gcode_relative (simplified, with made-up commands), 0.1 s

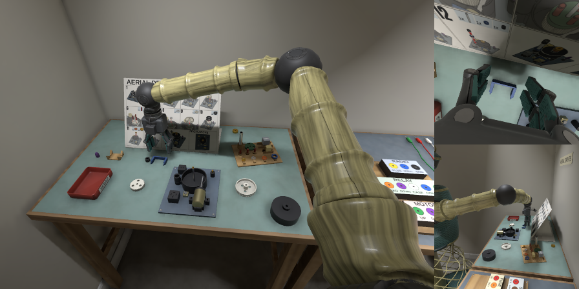R 837 -145 876, 0 0 -100, -61 -80 0, 70. Base. Head -28 39. Camera 126 -40 1443, 69 -36 -63, -46 -89 0

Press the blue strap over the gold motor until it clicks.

G91 G1 X-0.3 Y0.2 Z-6.0 A0.0 B0.0 C0.3 S70.4
